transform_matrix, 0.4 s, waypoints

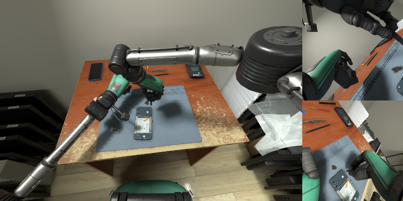R 472 2 847, -12 5 -99, 34 -94 -9, 0, tips 13 38 125, 21 48 122, 4 54 123, -9 33 67, -19 34 62. L 583 94 824, 73 -26 -63, -52 38 -76, 10, tips 17 -29 107, 18 -65 108, 6 -43 74, -10 -40 66, -21 -40 60. Base. Head 0 44. Camera 148 0 1258, 60 0 -80, 0 -100 0
right matrix: 0.932 0.343 -0.117 0.472 0.350 -0.935 0.049 0.002 -0.092 -0.087 -0.992 0.847; gripper: 0.000; thumb: 0.013 0.038 0.125; index: 0.021 0.048 0.122; middle: 0.004 0.054 0.123; ring: -0.009 0.033 0.067; little: -0.019 0.034 0.062
left matrix: -0.440 -0.524 0.729 0.583 -0.887 0.383 -0.259 0.094 -0.143 -0.761 -0.633 0.824; gripper: 0.010; thumb: 0.017 -0.029 0.107; index: 0.018 -0.065 0.108; middle: 0.006 -0.043 0.074; ring: -0.010 -0.040 0.066; little: -0.021 -0.040 0.060
base: 0.000 0.000 0.000
head: 0.003 0.766

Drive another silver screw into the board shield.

right matrix: 0.584 0.803 -0.119 0.471 0.808 -0.589 -0.019 0.005 -0.085 -0.085 -0.993 0.849; thumb: 0.011 0.046 0.122; index: 0.020 0.047 0.122; middle: 0.005 0.048 0.120; little: -0.018 0.034 0.063
left matrix: -0.440 -0.524 0.730 0.583 -0.887 0.383 -0.259 0.095 -0.144 -0.761 -0.633 0.825; thumb: 0.017 -0.028 0.107; ring: -0.010 -0.040 0.065; little: -0.022 -0.039 0.059
head: 0.004 0.766
